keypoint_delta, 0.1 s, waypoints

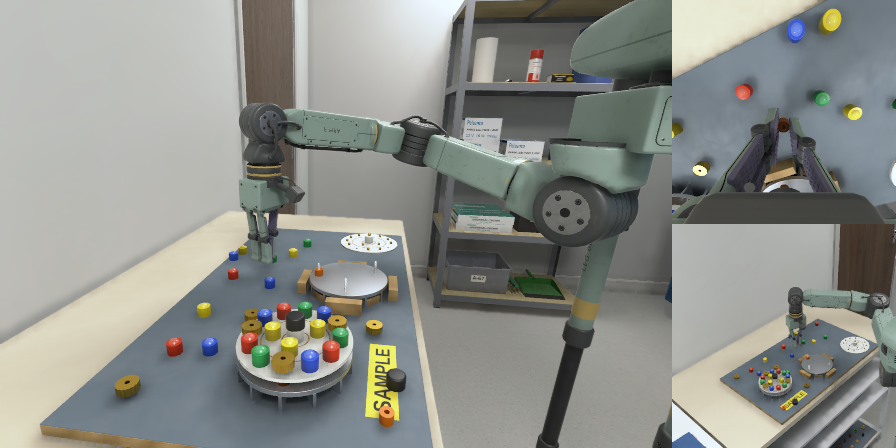R -133 255 656, -1 100 1, 51 0 86, 13. Base. Camera 315, 1 28 96, 100 -2 0

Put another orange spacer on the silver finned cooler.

R572471442510500509497500487 B500499500
